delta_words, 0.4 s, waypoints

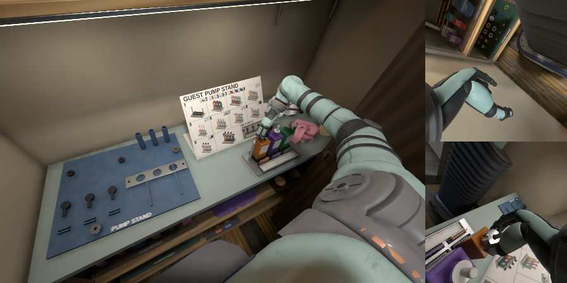R 224 504 497, -1 100 0, -77 0 -64, 30, tips 13 16 105, 20 58 105, 5 59 105. L -288 871 -236, 5 85 -53, 41 -50 -76, 39, tips 13 -4 104, 12 -75 105, 6 -36 62. Base. Head -31 46. Camera 1482, 1 74 67, 100 -2 0

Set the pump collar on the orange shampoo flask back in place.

R right 2 down 1 near 1 cw 15 close 19t503529491i499488496m499487495 L right 0 tipaway 0 open 1t500500500i500500500m500500500 B500500500
